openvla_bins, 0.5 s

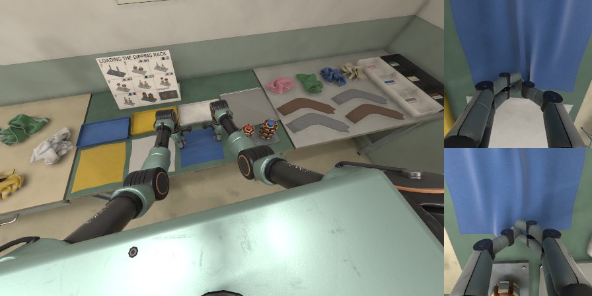R -29 -61 867, -7 49 87, -23 -85 47, 0, tips 0 -3 144, 12 3 146, -12 3 146. L -224 -21 846, 7 47 88, 24 85 -47, 0, tips 0 2 143, 12 -2 145, -12 -2 145. Base. Camera 769, 0 -48 -88

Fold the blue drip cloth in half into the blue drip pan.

129 137 132 128 128 128 91 128 103 129 128 152 128 128 152 128 129 138 131 128 128 128 93 128 154 130 128 103 130 128 103 129 128 128 128
